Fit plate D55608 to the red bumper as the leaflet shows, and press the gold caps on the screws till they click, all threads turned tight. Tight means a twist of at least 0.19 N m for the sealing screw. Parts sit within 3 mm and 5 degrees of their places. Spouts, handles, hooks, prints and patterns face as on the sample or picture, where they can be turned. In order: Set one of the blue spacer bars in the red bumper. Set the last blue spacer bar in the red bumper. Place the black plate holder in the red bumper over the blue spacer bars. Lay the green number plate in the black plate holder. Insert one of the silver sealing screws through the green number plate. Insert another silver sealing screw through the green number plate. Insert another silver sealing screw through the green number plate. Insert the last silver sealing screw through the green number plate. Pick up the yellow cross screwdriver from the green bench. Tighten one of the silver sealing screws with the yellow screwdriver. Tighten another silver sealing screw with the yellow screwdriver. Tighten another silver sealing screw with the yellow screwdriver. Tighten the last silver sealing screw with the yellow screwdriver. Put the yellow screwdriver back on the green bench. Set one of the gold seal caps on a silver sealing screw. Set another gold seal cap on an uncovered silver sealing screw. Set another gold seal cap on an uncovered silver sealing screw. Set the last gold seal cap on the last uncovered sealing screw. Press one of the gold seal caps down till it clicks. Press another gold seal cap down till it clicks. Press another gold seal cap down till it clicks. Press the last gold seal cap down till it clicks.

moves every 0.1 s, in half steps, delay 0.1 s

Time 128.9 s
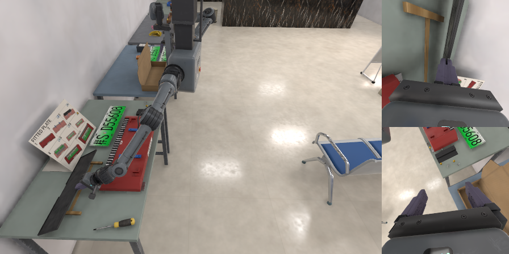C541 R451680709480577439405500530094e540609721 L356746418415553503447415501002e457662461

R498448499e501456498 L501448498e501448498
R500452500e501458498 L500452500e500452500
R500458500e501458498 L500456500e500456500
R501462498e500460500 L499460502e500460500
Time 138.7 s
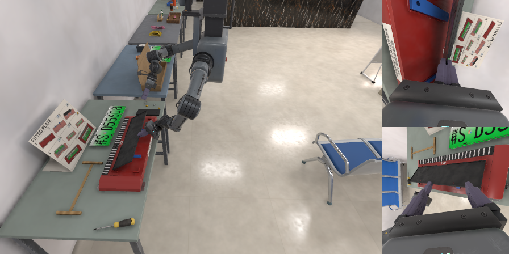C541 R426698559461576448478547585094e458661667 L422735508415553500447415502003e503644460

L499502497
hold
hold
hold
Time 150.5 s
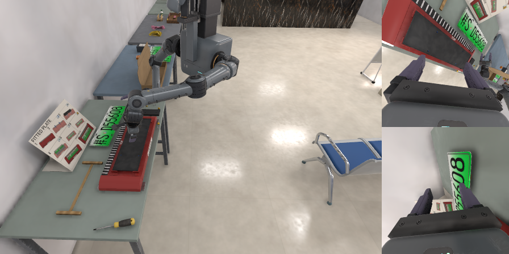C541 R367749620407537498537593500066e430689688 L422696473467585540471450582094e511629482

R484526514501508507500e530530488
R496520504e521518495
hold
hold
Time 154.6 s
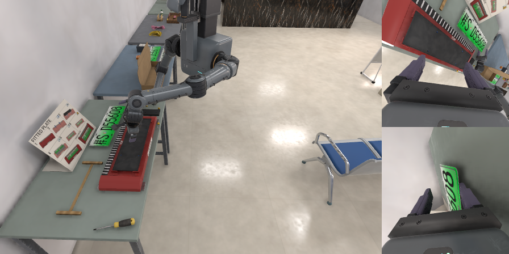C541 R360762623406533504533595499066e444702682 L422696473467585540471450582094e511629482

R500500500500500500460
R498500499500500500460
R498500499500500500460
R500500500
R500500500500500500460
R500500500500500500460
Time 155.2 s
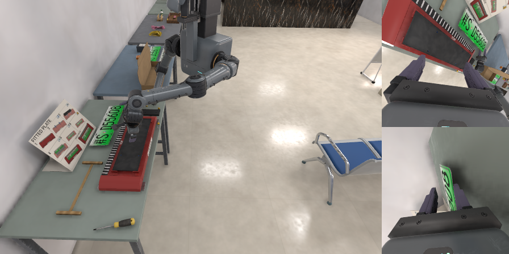C541 R360762623406533504533595499033e444702682 L422696473467585540471450582094e511629482

hold
hold
hold
hold
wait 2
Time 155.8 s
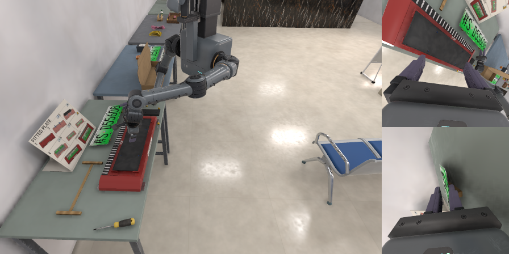C541 R360762623406533504533595499014e444702682 L422696473467585540471450582094e511629482

hold
hold
hold
hold
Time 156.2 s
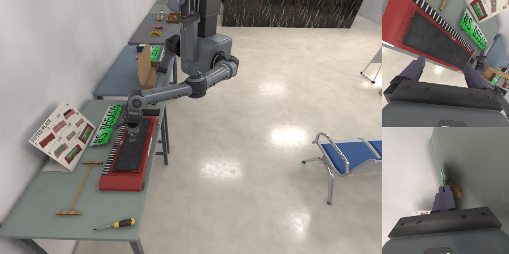C541 R359762623405532504532595499003e444702681 L422696473467585540471450582094e511629482

hold
hold
R503502499
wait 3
R500496500
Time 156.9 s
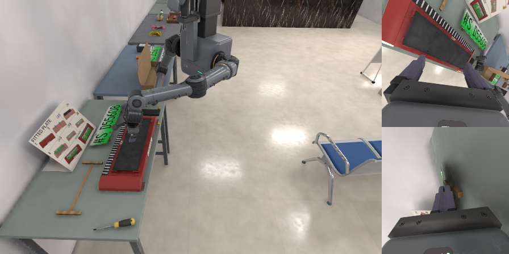C541 R360762623405532504532595499003e444703681 L422696473467585540471450582094e511629482

R497490501499500493500
R493484501497500487500
R490480502498500481500
R487474500497500474500
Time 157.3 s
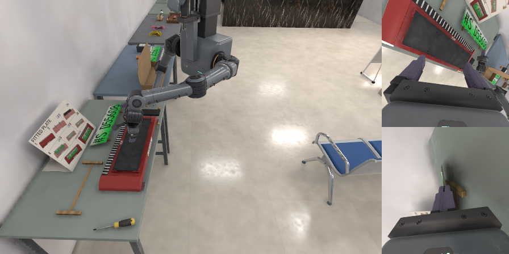C541 R359760623407537504537593499002e443700683 L422696473467585540471450582094e511629482

R484472501496500471500
R480472499496500469500
R479472496496500467500e506470537
R478472495496500467500e544514515
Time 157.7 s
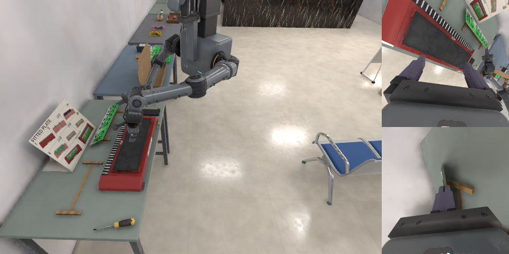C541 R355754623418558504558582498002e437690692 L422696473467585540471450582094e511629482

R479476498496500469500e572558480
R475478501495500470500e581592433
R471478504496500469500
R469480504495502466500
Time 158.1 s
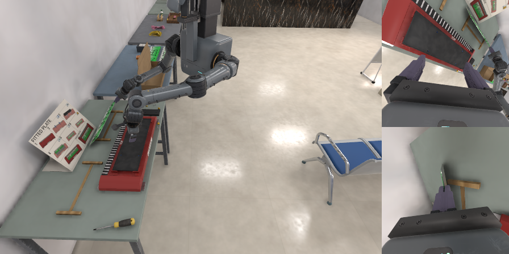C541 R349748624435576504576565498002e449701687 L422696473467585540471450582094e511629482

R467482504495502466500
R468484502495502466500
R469488500496502464500
R467490499496502464500
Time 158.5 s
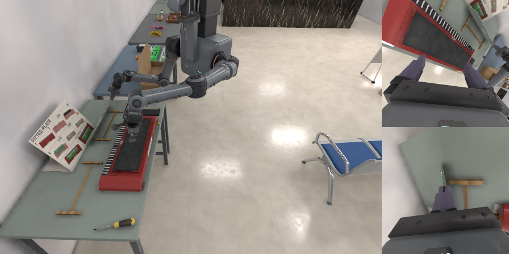C541 R342744625456590503590544497002e448715654 L422696473467585540471451582094e511629482

R465492498496500464500
R469496500496500467500
R473498500496500471500
R482500500497500479500
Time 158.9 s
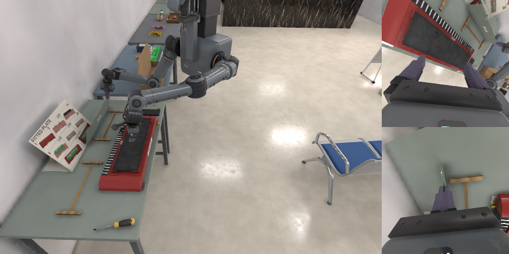C541 R335741625479598501598521496002e432709634 L422696473467585540471450582094e511629482

R489502499498500486500
hold
R500504500500500496500
hold
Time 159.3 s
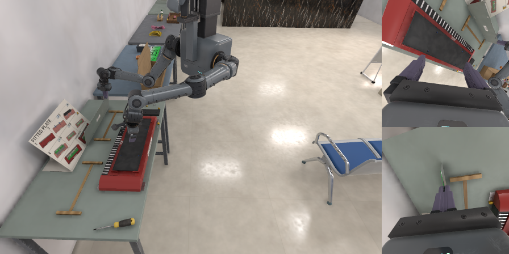C541 R333740624487599500599513496002e424703631 L422696473467585540471450582094e511629482

hold
R503500499500500500500
hold
R499500502
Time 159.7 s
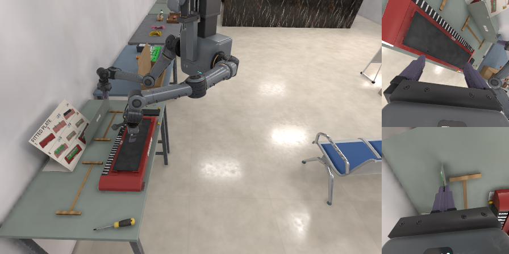C541 R333740624487599500599513496002e424703631 L422696473467585540471450582094e511629482

hold
hold
hold
R500500500
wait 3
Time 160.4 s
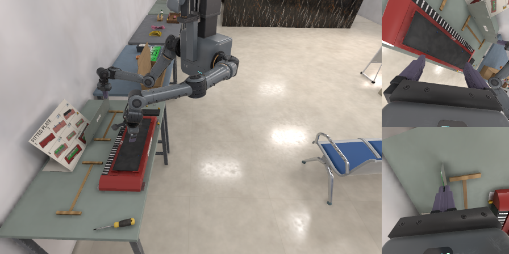C541 R333740624488599500599512496002e424703631 L422696473467585540471450582094e511629482

R500498500
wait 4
R500502500500500500512
hold
R500500500
hold
hold
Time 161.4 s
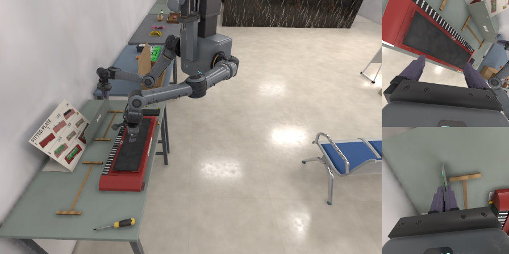C541 R333740624488599500599512496014e424703631 L422696473467585540471450582094e511629482

hold
R499502502
R498506504
R498508504
R498508504
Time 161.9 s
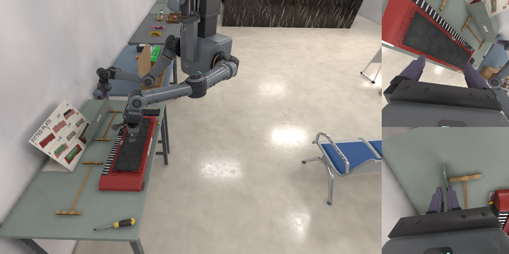C541 R333741624488599500599512496014e424703632 L422696473467585540471450582094e511629482

R496506498
R495504493
R496502485
R498502477
